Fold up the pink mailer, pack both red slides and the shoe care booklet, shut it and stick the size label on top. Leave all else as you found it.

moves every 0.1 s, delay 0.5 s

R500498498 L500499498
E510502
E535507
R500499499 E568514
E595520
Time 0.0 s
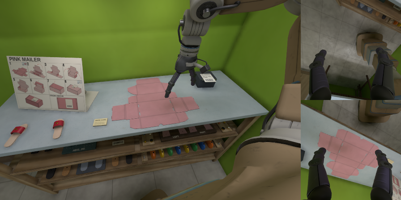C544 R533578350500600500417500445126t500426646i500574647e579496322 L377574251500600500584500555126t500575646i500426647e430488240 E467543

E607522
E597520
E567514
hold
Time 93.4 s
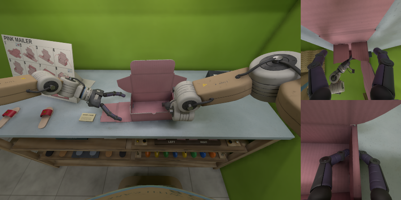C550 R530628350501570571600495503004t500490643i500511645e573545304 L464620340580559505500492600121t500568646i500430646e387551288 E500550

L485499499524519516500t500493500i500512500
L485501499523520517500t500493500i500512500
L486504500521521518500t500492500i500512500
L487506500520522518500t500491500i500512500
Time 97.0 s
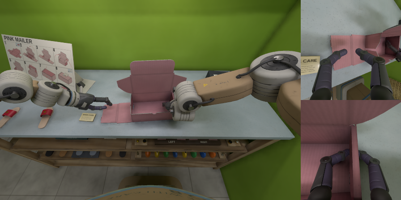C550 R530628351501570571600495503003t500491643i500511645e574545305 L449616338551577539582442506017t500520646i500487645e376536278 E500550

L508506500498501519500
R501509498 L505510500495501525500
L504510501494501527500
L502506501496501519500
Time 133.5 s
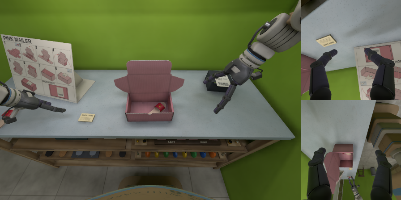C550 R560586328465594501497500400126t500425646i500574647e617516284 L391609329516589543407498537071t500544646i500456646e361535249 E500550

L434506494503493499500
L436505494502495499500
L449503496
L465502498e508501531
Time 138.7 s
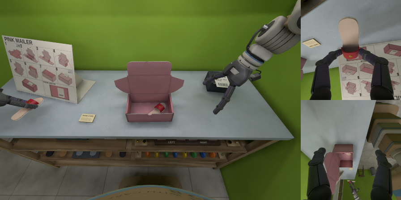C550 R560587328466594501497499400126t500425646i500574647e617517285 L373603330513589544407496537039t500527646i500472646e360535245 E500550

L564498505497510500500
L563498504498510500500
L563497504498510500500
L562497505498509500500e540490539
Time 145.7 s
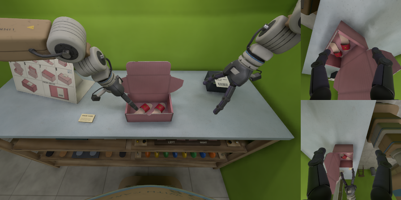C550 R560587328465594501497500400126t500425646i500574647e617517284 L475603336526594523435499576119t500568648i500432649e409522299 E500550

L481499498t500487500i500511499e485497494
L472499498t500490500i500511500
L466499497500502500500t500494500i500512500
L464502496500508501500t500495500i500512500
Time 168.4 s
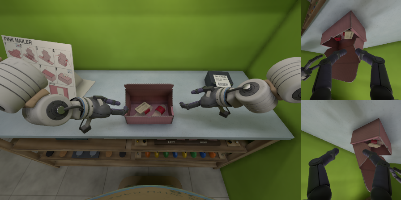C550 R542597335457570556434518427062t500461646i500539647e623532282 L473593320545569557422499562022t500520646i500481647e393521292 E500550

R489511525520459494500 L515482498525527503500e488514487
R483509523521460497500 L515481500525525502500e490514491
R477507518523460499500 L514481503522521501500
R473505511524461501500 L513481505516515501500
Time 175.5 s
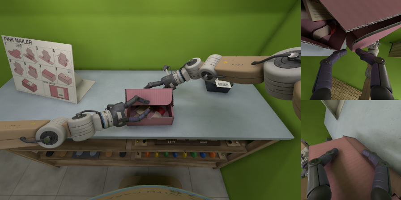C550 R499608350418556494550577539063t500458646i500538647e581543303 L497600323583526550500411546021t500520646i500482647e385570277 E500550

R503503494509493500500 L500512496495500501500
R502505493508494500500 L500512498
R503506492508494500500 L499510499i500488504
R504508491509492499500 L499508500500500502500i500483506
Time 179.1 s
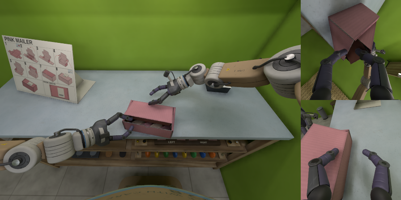C550 R503612346417556493507523597062t500460646i500539647e583542304 L480612310575540553488429569019t500519646i500483647e374568264 E500550

R503508497 L497498493
L495497491t500505501
L490494490
R502507496t500497500 L485491491t500503501
R501506497 L479488494t500502500
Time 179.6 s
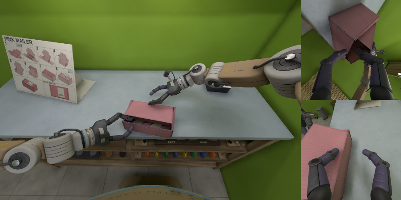C550 R503612346417556493507523597062t500460646i500539647e583541304 L480612310575540554488429569019t500519647i500483647e374568264 E500550

R501505497t500502500 L473485499t500496499
R501506496t500503501 L473485503t500495498
R501507496t500504501 L477487505
R501508496t500505500 L487492504
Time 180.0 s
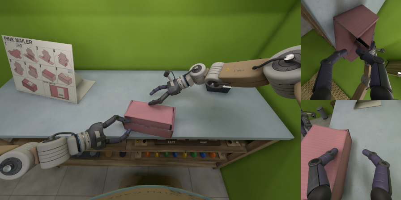C550 R503613346417556493507523597066t500456646i500539647e583542303 L477611307574540554488429569021t500521647i500483647e371567260 E500550

R501509497t500505500 L496496501t500499500
R501508497t500505500 L500498500
Rt500506500
Rt500506500 L501499499
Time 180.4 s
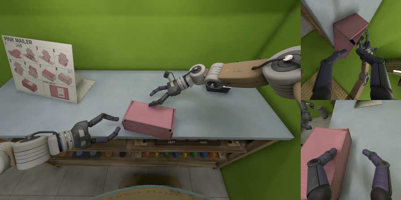C550 R503613346418556492507523597067t500455646i500539647e582542304 L466605306574540554488428569020t500520647i500483647e364557252 E500550

Rt500507500
Rt500507500
Rt500508500
hold
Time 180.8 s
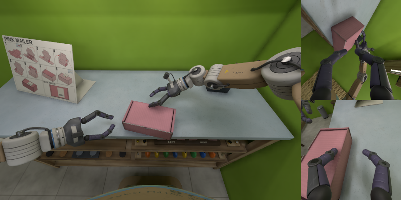C550 R503614345417556492506523597065t500457646i500539647e582543304 L462604308574540554488429569018t500518646i500483647e362553250 E500550

Rt500508500
Rt500508500
Rt500509500 L501499500
hold
Rt500509500
Rt500510499
hold
L503499500501501502500t500499500i500501500
Rt500510499 L508498503504504509500
L514497506508509517500
Rt500510500 L521497509511515524500e514494539
L524497511513519529500e521487553
Rt500511500 L525496512514522531500e532478562
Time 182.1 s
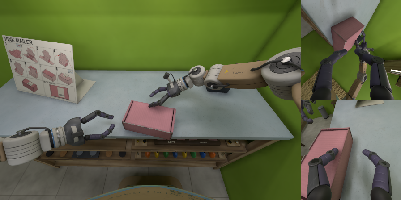C550 R503614345417556491506524597063t500459646i500539647e582543304 L462604308575539554488429569018t500518646i500483647e362553250 E500550

Rt500511499 L524496512513523531500
Rt500512499 L524496512511524530500
L525496512510527529500
L525496512508528527500
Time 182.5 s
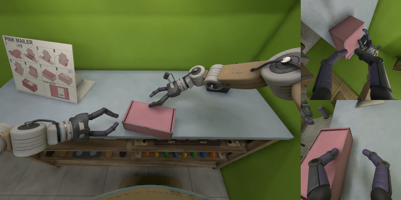C550 R503614345417556491506524597063t500459646i500539647e582543304 L468604310572550549513422561016t500517646i500484647e366553259 E500550

Rt500512499 L523498511507527524500
L516508507504517515500
L509517504
Rt500513499 L503518501
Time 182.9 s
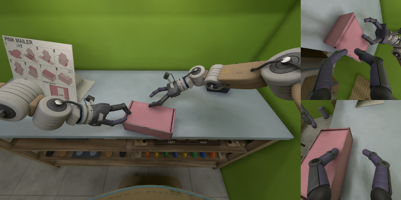C550 R503614345417556491506524597063t500459646i500539647e582543304 L478603315560570538563429532016t500517646i500484647e381542284 E500550

L501514499
L500510499
R501506501503501498500 L500507500
R501506504503503498500 L500505502i500496502
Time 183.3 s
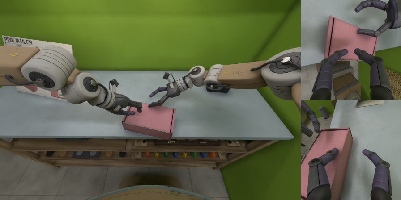C550 R503614345417555491506524597063t500459646i500539647e581543304 L486604320546584527588452499016t500517646i500484647e401532297 E500550

R501506508503506498500t500513498 L501504505i500493503
R501506513503509499500 L501503510i500491504
R500507515502512499500 L500502512i500488505
R500506517502514498500 L500502515i500487505
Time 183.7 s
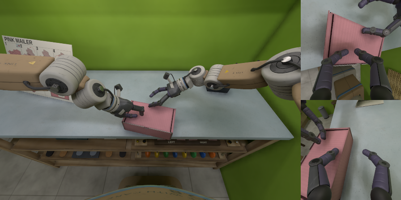C550 R503614345417556491506524597062t500460646i500539647e582543304 L487610321546585527588453498012t500517646i500488645e403536298 E500550

R500506519503515498500 L500502516i500485505
R500506519503515498500 L500502516i500484506
R500506517502514498500t500511499 L500502514i500482506
R500506515502513497500 L499502513i500481506
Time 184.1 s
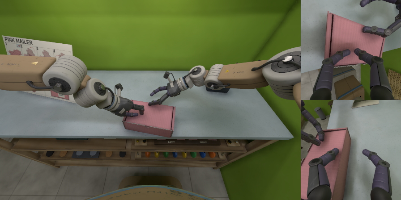C550 R503614348417556497512524596061t500461646i500539647e582543304 L487611323546585527588453498009t500517646i500492644e403537299 E500550

R500506512502511497500 L499503511i500480506
R501506509502508498500 L499503508i500479506
R501506507502506498500t500510500 L499503505i500479506
Li500478505
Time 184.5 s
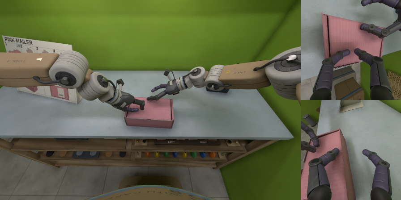C550 R503614355418555512530524592061t500461646i500539647e583542304 L487611330546585527588453499009t500517646i500491644e404537299 E500550

Li500478505
Rt500508500 Li500478505
Rt500507500 L498505500i500477505
R500506501t500512499i500493500 L498504500
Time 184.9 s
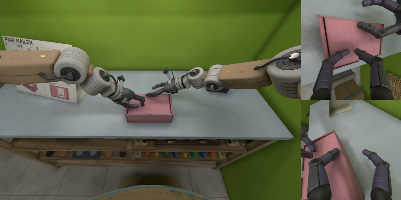C550 R503614360420556523542524588060t500462646i500539647e583542304 L487610334546585527588453498011t500517646i500489645e405537300 E500550

R499502501t500513500i500488500 L498500500i500476505
R500497502i500488500 L498496500i500476505e500494500
R503491503t500512500i500488500 L497490499i500478504
R509484502501503498500t500505499i500494499 L497486499
R522475493498509501500t500508498i500488497e529479493 L500485504i500488502
R535470483494516503500t500512496i500483494e548478485 L503485510i500499500
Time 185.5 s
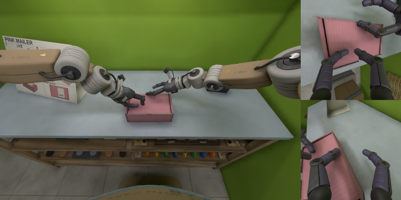C550 R503614361421555525544524587058t500463646i500538647e583542304 L487610335546585527588453498014t500517646i500487646e405537300 E500550

R541470480490524506500t500503500i500498500e557487477 L505486513i500515497
R545474480487530509500t500496502i500506503 L505487514i500518497
R547480482487532512500e553505468 L505486515500499500500i500515497
R549487483488533514500t500497501 L504486515i500508498
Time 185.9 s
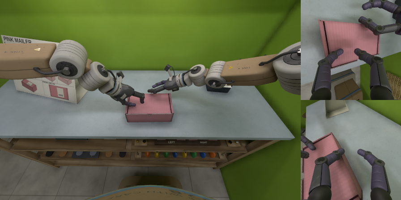C551 R505610362422557527546522586032t500476646i500524647e585537302 L487606334546585527588453499032t500517646i500469650e405533298 E500550

R551494485490533516500t500499500 L504487514
R551498487491532518500 L504489513
R552501489492531520500 L503490511
R551504491494530521500 L501493507
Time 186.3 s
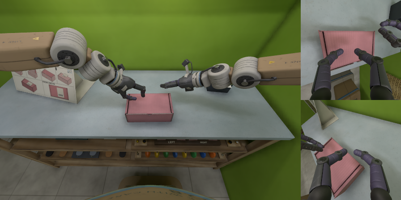C551 R521599355429555544569537563020t500481645i500517645e608530293 L488600340546585527588453499025t500517646i500476649e407530299 E500550

R551506494496530522500 L500496503
R550509498497529524500
R550512502499528526500
R549514505501527526500
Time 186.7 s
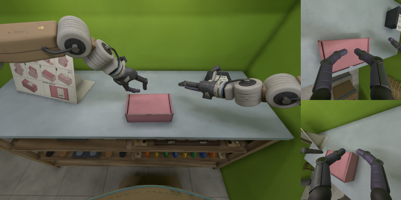C550 R543596350444549567577561519028t500478646i500522647e627536278 L490596347546585527588453499017t500517646i500483647e412527300 E500550

R549516507503527526500
R548518509504524524500
R546519513503514515500
R542518516502505506500
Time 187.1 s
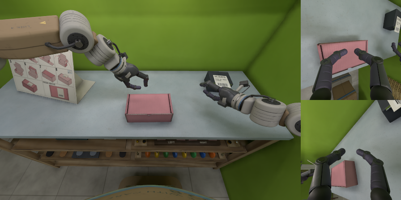C550 R566599348463540584552584483028t500477646i500522647e636545263 L491595349546585527588453499017t500517646i500483647e413526301 E500550

R531516515
R519512511
R507505506
hold
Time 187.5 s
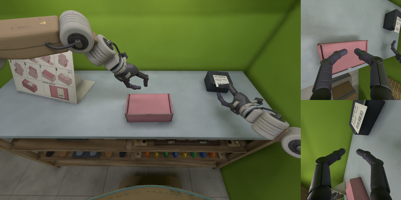C550 R588606351485528595509596473028t500477646i500522647e636553259 L491595349546585527588453499017t500517646i500483647e413526301 E500550

R499498499
hold
hold
hold
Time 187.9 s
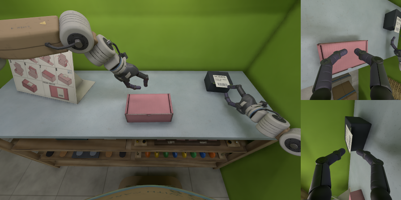C550 R602613357487526596503597475028t500477646i500522647e635555260 L491595349546585527588453499017t500517646i500483647e413526301 E500550

R498498499 L498499498
R497498499 L497499498
R497498499
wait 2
R497501511500501500500t500505500i500494500
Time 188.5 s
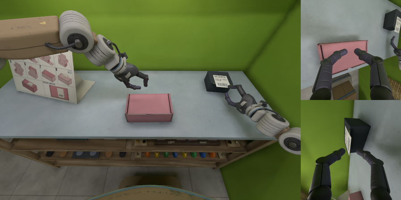C550 R603613358488526596503597474028t500477646i500522647e635556260 L491595349546585527588453499017t500517646i500483647e413526301 E500550

R496503523
R496502525t500505500i500494500
R497500518t500505500i500494500
R497499509t500505500i500494500
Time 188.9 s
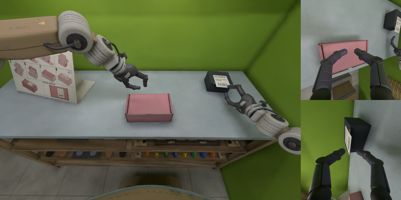C550 R602613358488526596503597474028t500477646i500522647e635556260 L490595349546585527588453499017t500517646i500483647e412527301 E500550

Rt500505500i500494500
Rt500505500i500494500
R499498499t500505500i500494500
Rt500505500i500494500
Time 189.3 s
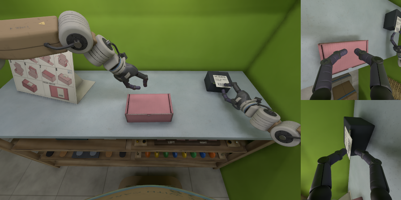C550 R601615366488526596503597475018t500482646i500517647e632558265 L490595349546585527588453499017t500517646i500483647e412527300 E500550

Rt500505500i500495499
R499496497t500503498i500495497
R499494495t500506496i500490494
R500489490t500510494i500484491e505492497
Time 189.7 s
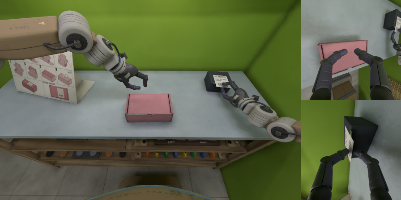C550 R601615368488526596503597474006t500488646i500511647e631558267 L490595349546585527588453499017t500517646i500483647e412526300 E500550

R501484483
R503476477
R502474476t500509496
R501482484i500485493
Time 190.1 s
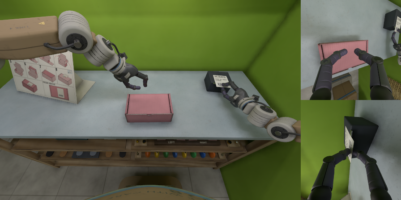C550 R601614368488526596503597474000t500492647i500507648e631558267 L490595349546585527588453499017t500517646i500483647e412526300 E500550

hold
R499497499
hold
R494497499
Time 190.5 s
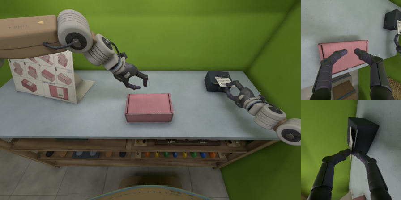C550 R601608362489526596503597474000t500493645i500505646e635553262 L490594349546585527588453499017t500517646i500483647e412526300 E500550

R473492498499499500500
R449486498497498499500
R437483498496497499500
R435482498496497499500e484499531 L498499499
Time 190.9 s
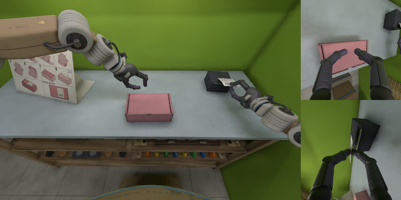C550 R602604358489526596503597474000t500493645i500505646e638550257 L490594349546585527588453499017t500517646i500483647e412526301 E500550

R436484495496497499500e480498535
R436486493496497499500 L499498499
R435488489496497499500 L499498499
R437490485496497499500
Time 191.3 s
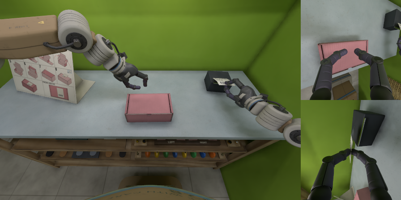C550 R591601358487528595503596472000t500493645i500505646e636551261 L490594349546585527588453499017t500517646i500483647e412526301 E500550

R437493481496497499500e464504534 L498499499
R438496478496497499500
R438499474496497499500
R440501471496497499500
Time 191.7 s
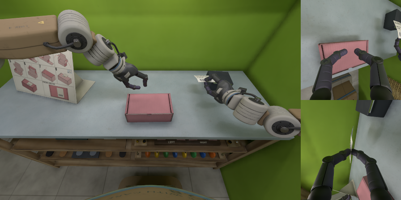C550 R564595357483534593506594467000t500493645i500505646e628551274 L490594349546585527588453499017t500517646i500483647e412526300 E500550

R441501470496497499500
R444501472496497500500
R454501477497498500500
R468501484498499500500
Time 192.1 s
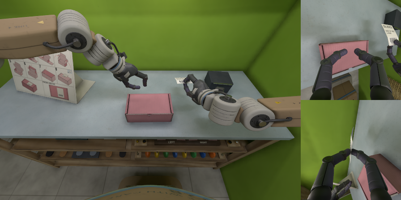C550 R537592350480539590509592462000t500493645i500505646e614554288 L490594349546585527588453499017t500517646i500483647e413526300 E500550

R483500491499499500500
hold
hold
hold
